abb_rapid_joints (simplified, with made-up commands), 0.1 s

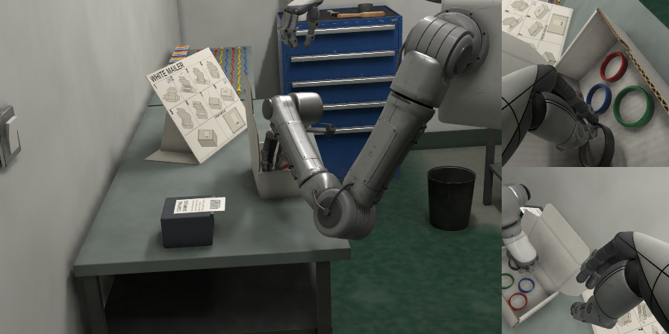R joints 71 67 -50 120 95 -57 5, 600 -122 1222, 6 13 -99, 42 90 14, 28, tips 15 28 134, 25 73 136, 7 73 135, -12 73 131. L joints 18 20 -18 117 -161 82 166, 563 101 927, 24 21 -95, -75 66 -4, 0, tips 17 -43 134, 25 -56 135, 6 -56 135, -12 -51 132. Torso joints 815. Base. Camera -369 1522 1580, 54 -76 -35, -83 -56 -6
T_ROB_R: MoveAbsJ [71.4,66.7,-50.4,120.4,94.8,-56.9,5.4], v10, fine, tool0;
T_ROB_R: g_MoveTo 28.1;
T_ROB_R: Set_thumb [14.9,28.4,134.1];
T_ROB_R: Set_index [25.1,72.7,135.8];
T_ROB_R: Set_middle [7.0,72.5,135.3];
T_ROB_R: Set_ring [-11.6,73.3,131.1];
T_ROB_L: MoveAbsJ [18.4,20.1,-17.8,116.7,-161.1,82.3,165.6], v10, fine, tool0;
T_ROB_L: g_MoveTo 0.0;
T_ROB_L: Set_thumb [17.3,-42.6,133.7];
T_ROB_L: Set_index [25.2,-55.5,135.4];
T_ROB_L: Set_middle [5.9,-56.1,134.6];
T_ROB_L: Set_ring [-11.6,-51.1,131.5];
Set_torso [815.0];
Set_base [0.0,0.0,0.0];

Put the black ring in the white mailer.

T_ROB_R: MoveAbsJ [71.3,66.7,-50.4,120.5,94.7,-56.8,5.4], v10, fine, tool0;
T_ROB_R: g_MoveTo 28.4;
T_ROB_R: Set_thumb [14.9,28.3,134.1];
T_ROB_R: Set_index [25.1,72.8,135.8];
T_ROB_R: Set_middle [7.0,72.6,135.3];
T_ROB_R: Set_ring [-11.5,73.4,131.1];
T_ROB_L: MoveAbsJ [15.8,17.9,-17.2,115.1,-163.4,79.6,162.6], v150, fine, tool0;
T_ROB_L: Set_thumb [17.3,-50.6,131.7];
T_ROB_L: Set_index [23.2,-48.5,133.4];
T_ROB_L: Set_middle [5.9,-54.8,133.9];
